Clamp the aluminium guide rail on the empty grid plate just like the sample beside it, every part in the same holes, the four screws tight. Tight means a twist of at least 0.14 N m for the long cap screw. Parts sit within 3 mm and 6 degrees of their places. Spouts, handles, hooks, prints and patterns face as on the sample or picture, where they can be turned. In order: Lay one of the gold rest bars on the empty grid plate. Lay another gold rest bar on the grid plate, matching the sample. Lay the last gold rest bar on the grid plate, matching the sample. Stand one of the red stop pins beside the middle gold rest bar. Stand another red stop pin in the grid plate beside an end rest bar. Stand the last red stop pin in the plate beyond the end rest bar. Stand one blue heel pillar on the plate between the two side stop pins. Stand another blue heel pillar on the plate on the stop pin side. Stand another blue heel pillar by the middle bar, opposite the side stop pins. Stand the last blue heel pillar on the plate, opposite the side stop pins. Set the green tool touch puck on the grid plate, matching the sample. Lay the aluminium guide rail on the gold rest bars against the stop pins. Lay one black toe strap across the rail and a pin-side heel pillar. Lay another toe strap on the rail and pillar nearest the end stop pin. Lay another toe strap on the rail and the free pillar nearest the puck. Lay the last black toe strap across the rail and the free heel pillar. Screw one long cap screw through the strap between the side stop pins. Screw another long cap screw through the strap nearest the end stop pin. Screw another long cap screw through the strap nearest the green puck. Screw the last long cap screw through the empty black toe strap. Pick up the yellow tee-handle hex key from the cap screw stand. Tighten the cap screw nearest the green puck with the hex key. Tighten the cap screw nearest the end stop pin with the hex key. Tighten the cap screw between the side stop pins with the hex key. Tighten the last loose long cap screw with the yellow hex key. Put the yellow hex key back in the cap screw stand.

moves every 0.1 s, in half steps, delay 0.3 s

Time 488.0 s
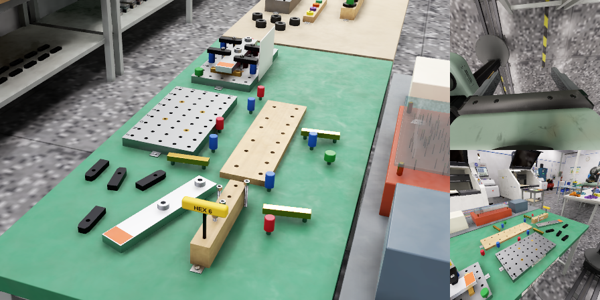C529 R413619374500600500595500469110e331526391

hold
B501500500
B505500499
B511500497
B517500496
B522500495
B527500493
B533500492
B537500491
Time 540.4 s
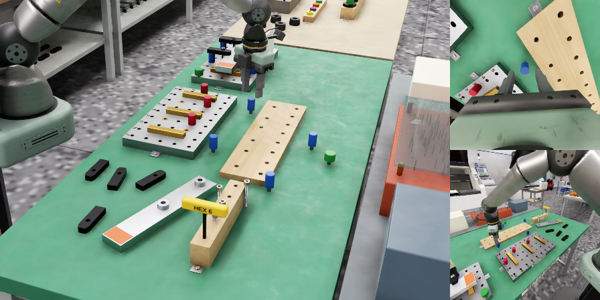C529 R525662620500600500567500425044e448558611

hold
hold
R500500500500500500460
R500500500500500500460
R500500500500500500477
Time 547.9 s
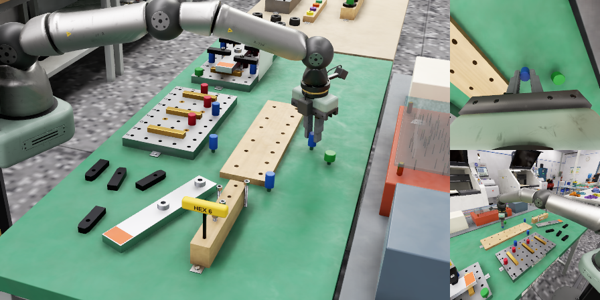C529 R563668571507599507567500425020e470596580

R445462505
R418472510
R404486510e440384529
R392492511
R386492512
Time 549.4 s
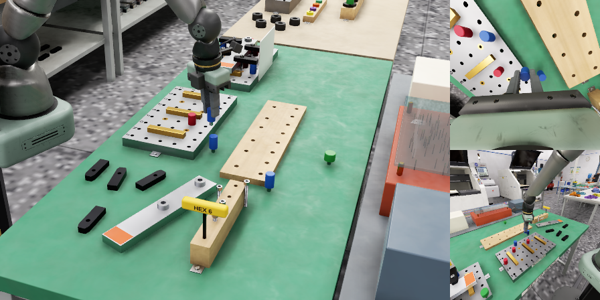C529 R493656578508599507566500425020e425535588

hold
R502502500
hold
hold
R500504500
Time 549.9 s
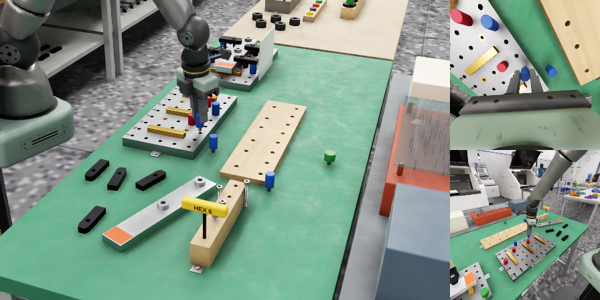C529 R492660578507600507566500425020e427536588

R500508500502498500500
R500514500
R500518500500500500500
R500520500
R500516500
R500508500
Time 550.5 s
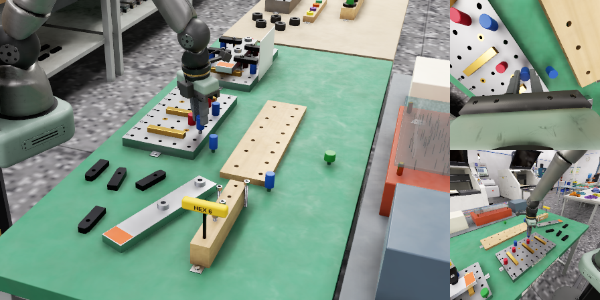C529 R492663578507599507567501425020e429537587

R500504500
hold
hold
R500504500500500500515
hold
hold
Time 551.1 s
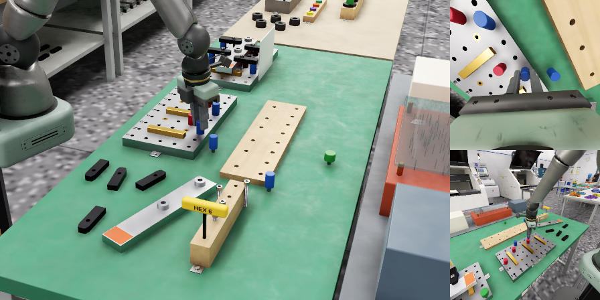C529 R492665578507599507566501425020e430538587

hold
R500490500
R500470500
R505454493
R513450479498500502500
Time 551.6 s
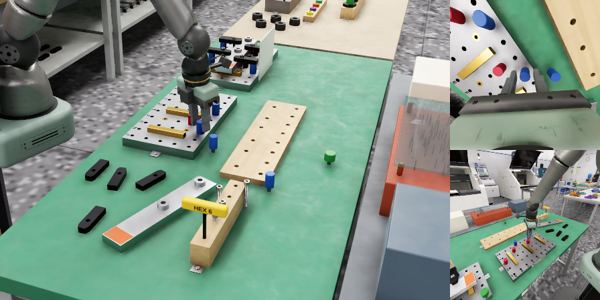C529 R492665578507599507566501425035e430538587

R527464457493500507500
R545486429488500513500
R543510431491500511509
R520524466495500505500
R503524494
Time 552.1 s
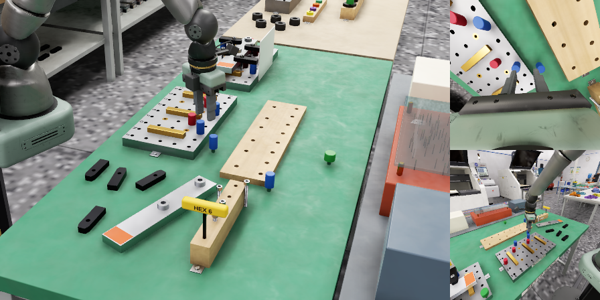C529 R498655568502600502566500425035e430538587

R500518500
R500510500
hold
hold
hold
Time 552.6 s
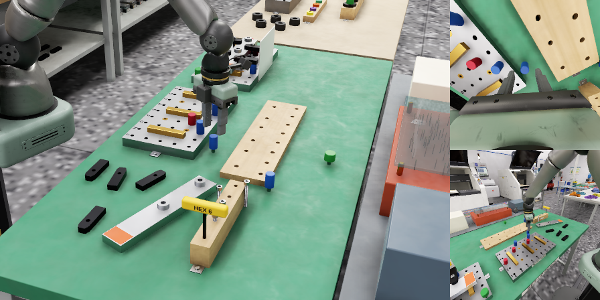C529 R500660564500600500566500425044e436542586

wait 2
R498516500
R498530500
R500536500
R500532500
R500520500
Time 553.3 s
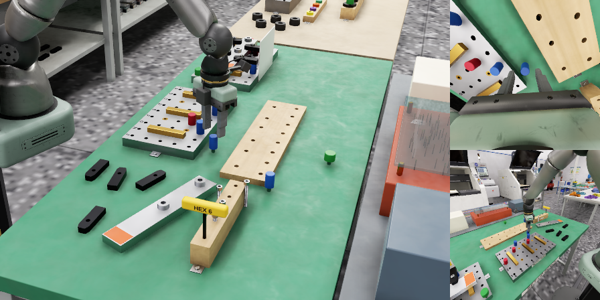C529 R500663564500600500566500425044e437543585

R500506500
hold
R500500500500500500460
R500500500500500500460
R500500500500500500471
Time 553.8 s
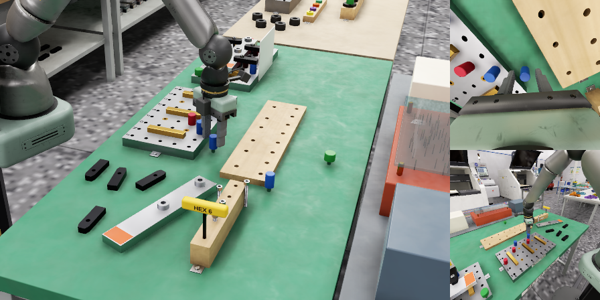C529 R500668564500600500566500425044e440545585

hold
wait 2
R500482500
R500462500
R500442500
R498432502
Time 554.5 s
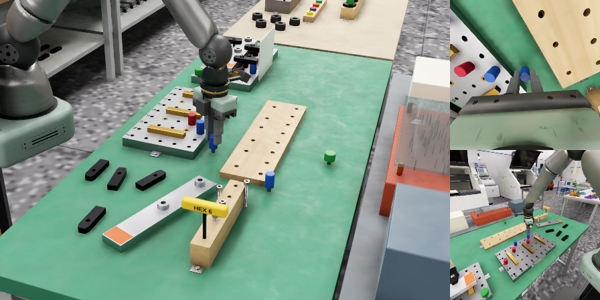C529 R500667564500600500566500425020e439545585

R482442514
R464460530
R442476549
R424488563
R417494570
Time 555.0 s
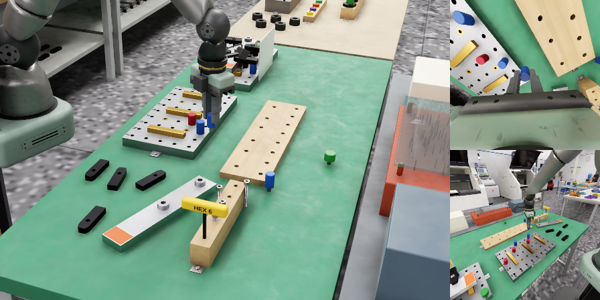C529 R496652567500600500566500425020e428537587

R415496572
R415496572
R415498570
R421504567
R430512560
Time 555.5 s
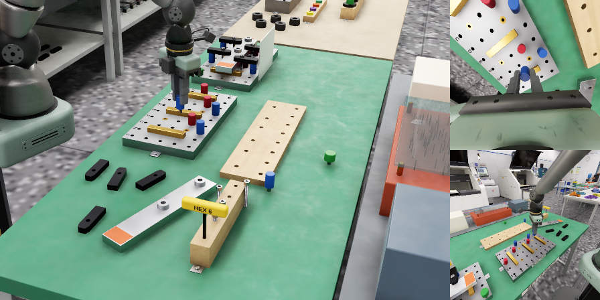C529 R474650586500600500566500425020e409528592

R453526539
R478538517
R493540507
R500530502
R500518498
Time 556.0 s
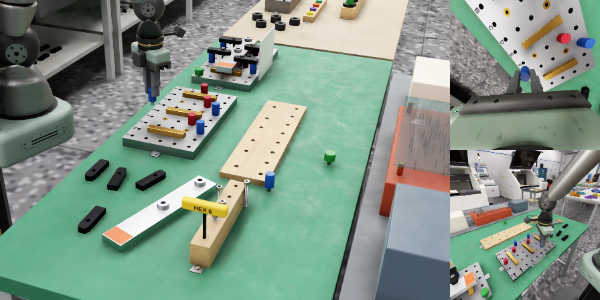C529 R458655599500600500566500425020e402526594

R500510500
R500504500
hold
hold
hold
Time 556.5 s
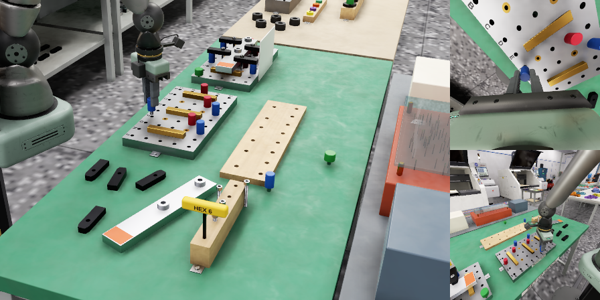C529 R458660599500600500566500425020e406527595

R500504500
R500510500
R500514500
R500516500
R500518500
R500518500
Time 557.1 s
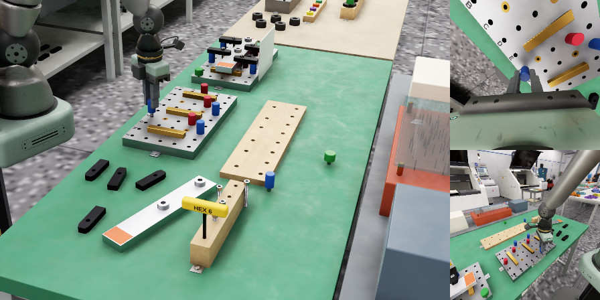C529 R458662599500600500566500425020e408528596

R500510500
hold
hold
R500504500500500498514
hold
hold
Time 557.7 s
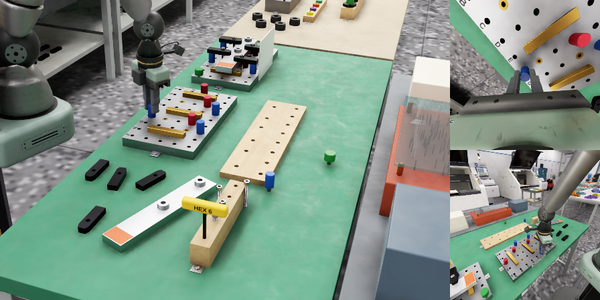C529 R458665599500600500566500425020e411529597

hold
R500492500
R500478500
R500466500
R500462500
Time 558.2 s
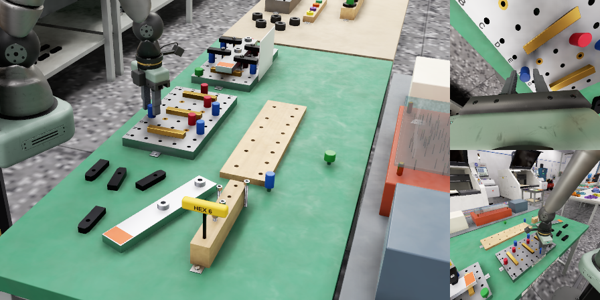C529 R458665599500600500566500425034e411529597

R518468482
R551478448
R572488426
R572496424
R569498428500500500509
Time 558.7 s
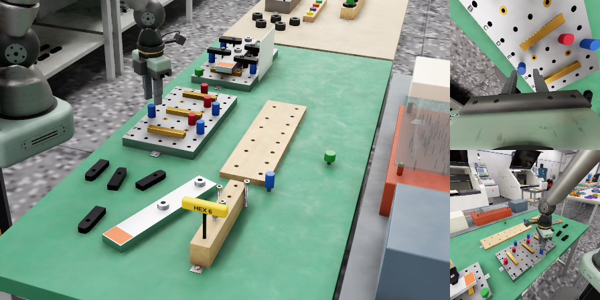C529 R463657594501600500566500425034e406527594

R571498428
R569498428
R569498430
R569498430
R569498428498500500500
